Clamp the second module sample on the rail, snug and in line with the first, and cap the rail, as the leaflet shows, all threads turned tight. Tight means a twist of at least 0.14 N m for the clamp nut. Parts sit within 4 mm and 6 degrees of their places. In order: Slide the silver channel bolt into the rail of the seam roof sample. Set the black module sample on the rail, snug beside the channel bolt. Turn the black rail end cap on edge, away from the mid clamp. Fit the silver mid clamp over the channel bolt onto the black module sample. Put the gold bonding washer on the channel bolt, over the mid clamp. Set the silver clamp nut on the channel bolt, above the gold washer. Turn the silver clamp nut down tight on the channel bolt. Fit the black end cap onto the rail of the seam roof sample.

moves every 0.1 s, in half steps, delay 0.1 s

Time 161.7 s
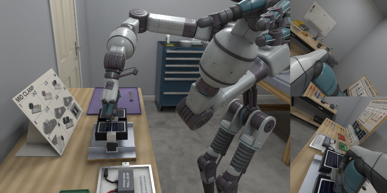C523 R468619469499600499489499401005t524540633i527577635m509554592e492535601 L541511358413524458456501590119t521514652i530370654m506370654e554601451

R499500498499436498500e501624489
R500502497499430498500e505622466
R500502497500418500500e509610437
R502502499500406500500
R503504497502398499500
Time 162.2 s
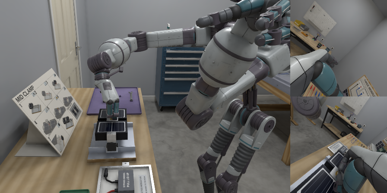C523 R468619469500600498551499414005t524540633i527577635m509554592e493563591 L540510358413524457456501590119t521514652i530370654m506370654e554601451

R502500496503396500500
R503500495503406500500e503484384
R503500497503426500500e503470405
R502498499504454502500
L501496504500500500500
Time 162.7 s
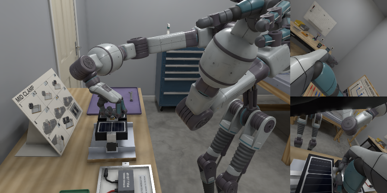C523 R469620469501600498597498475005t524540633i527577635m509554592e494560567 L540511357413525457456501590119t521514652i530370654m506370654e554601451

hold
L498500501
hold
hold
R500500500500508500500t500502500i500498500
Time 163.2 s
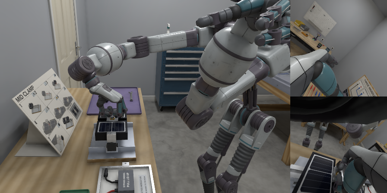C523 R469619469500600499598500479005t524540633i527577635m509554592e494560566 L540511358413525457456501590119t521514652i530370654m506370654e554601451

R499498498500518500500t500505500i500496500
R497500500500532500500i500496500
R498500501500548500500t500504500i500495500e493504556
R498502501500574500500t500498500i501495500
R497502503500594500500t500500499i500499499e494502613
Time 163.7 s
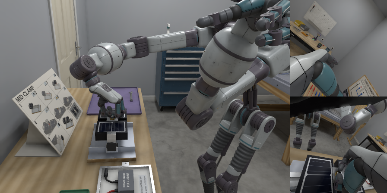C523 R468619469500600500588500452000t524544633i527573635m509554592e493561577 L540511357413525457456501590119t521514652i530370654m506370654e554601451

R498502504498602501500t501502498i501498498m500500498
R498500504497598500500t501504498i500499498m500500496e500460608
R501498502497586500500t501505499i501496499e498430584
R501498502497574500500m500500496e498416559
R503504500497566500500t501505499i501495498m500500496e498418538
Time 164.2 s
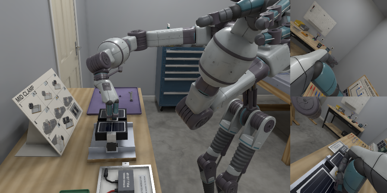C523 R468619469500600501524501403000t524544633i527573635m509554589e492549599 L540510358413525457456501590119t521514652i530370654m506370654e554601451

R498502501497560503500t501505498i501494497m500500496
R501502502498556501500t501506498m500500496e502436514
R501502502498554501500t501507497i501493496m500500496e501436502
R501502502500552500500i501493497m500500496e502442493
R501502502500554500500
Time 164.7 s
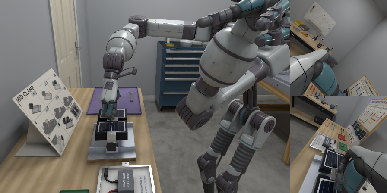C523 R468619470501600499472500404000t524545633i527572635m509555582e492531602 L540511358413525457456501590119t521514652i530370654m506370654e554601451

R503502500501558502500m500501497
R501502502501562502500
R500502500500564503500e496508477
R502502499501576502500
R503502500501588502500e493508440
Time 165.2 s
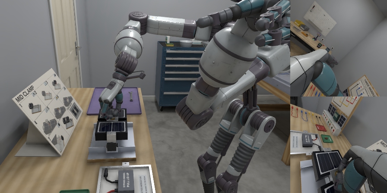C523 R468619470501600499426500432000t524545633i527572636m509555579e492532598 L540511358413525457456501590119t521514652i530370654m506370654e554601451

R504502499501598502500
R502502499504604502500e498510402
R503502497506608500500e502512388
R503502497504608502500
R504502499504596502500e508526401
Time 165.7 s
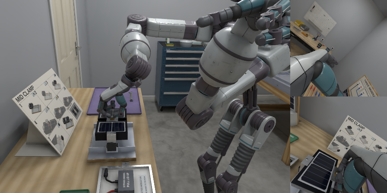C523 R469619470501600498401501516000t524545633i527572636m509555579e491536575 L541510358413525457456501590119t521514652i530370654m506370654e554601451

R503502497506578500500
R502502499504550499500
hold
R500502500503504500500
Rt501506497
